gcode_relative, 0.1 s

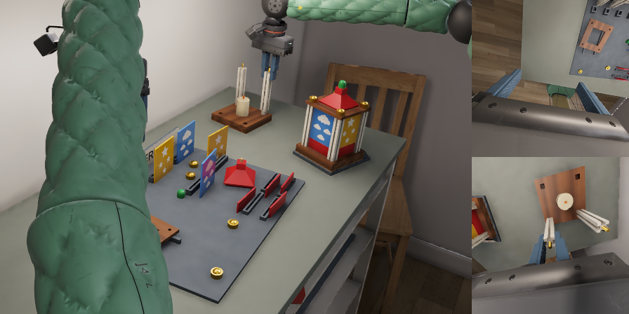R 891 -519 150, 0 0 -100, 99 -11 0, 18. L 686 361 341, 0 0 -100, 0 -100 0, 110. Base. Camera 216 852 709, 42 -77 -48, -85 -52 8

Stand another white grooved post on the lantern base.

T1 G91 G1 X0.3 Y0.2 Z-0.3 A0.0 B0.0 C0.0 S0.0
T2 G91 G1 X0.1 Y0.4 Z-0.1
